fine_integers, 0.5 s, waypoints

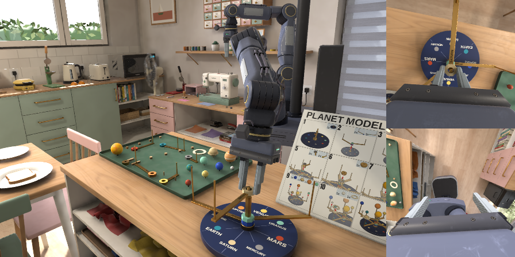R 353 -131 1248, 0 0 -100, 0 -100 0, 110. L -42 801 973, 4 20 -98, 98 -22 0, 29. Base. Camera -215 1416 1317, 45 -85 -29, -89 -46 -3
35297,-13065,124751,31407,-2,-26,11000,-4220,80150,97342,-23425,-18829,-2410,2894,0,0,0

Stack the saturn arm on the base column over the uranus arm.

35345,-13129,124732,31417,-4,-17,11000,-4220,80150,91742,-23453,-18878,-2349,40,-10,-10,0
